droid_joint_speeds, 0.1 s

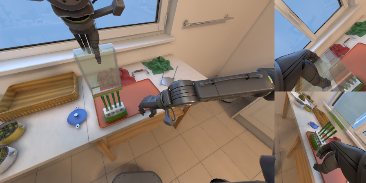R joints 106 51 -109 141 66 -48 42, 364 -59 136, 0 0 -100, 54 84 0, 20, tips 13 23 105, 20 56 105, 6 56 106, -8 34 55, -18 32 50. L joints 156 30 -122 113 104 -78 89, 452 112 377, 4 1 -100, -94 -33 -4, 51, tips 13 -2 105, 18 -66 105, 3 -66 105, -10 -65 102, -23 -72 92. Torso joints 704. Base. Head -3 47. Camera 133 -5 534, 68 -3 -73, -5 -100 0

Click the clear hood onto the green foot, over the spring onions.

[0.00, 0.01, 0.00, 0.00, 0.00, 0.00, 0.00, 0.75, 0.000, 0.000, 0.000, 0.000, 0.000, 0.000, 0.000, 0.000, 0.000, 0.000, 0.000, 0.000, 0.000, 0.000, 0.000, 0.00, -0.01, 0.01, 0.01, 0.00, 0.00, 0.03, 0.55, 0.000, 0.000, 0.000, 0.000, 0.000, 0.000, 0.000, 0.000, 0.000, 0.000, 0.000, 0.000, 0.000, 0.000, 0.000, 0.000, 0.000, 0.000, 0.00, 0.00, 0.00]
